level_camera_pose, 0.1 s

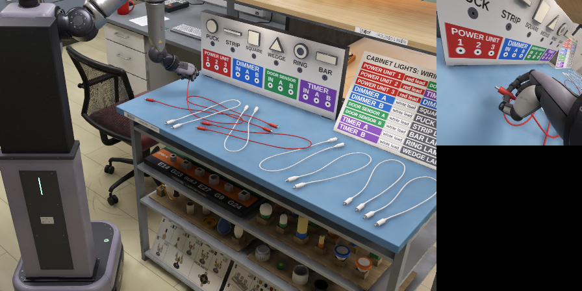R -104 877 1939, 11 89 45, 99 -10 -4, 1, tips 15 29 89, 16 47 91, 6 37 53, -8 37 47. Base. Camera 1796, 1 52 85, 100 -1 0
R474719735511589545599490496001t500500500i500500500m500500500r500500500 B500500500

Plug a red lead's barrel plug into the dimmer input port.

R489720739527589537592487462000t504519489i504483487
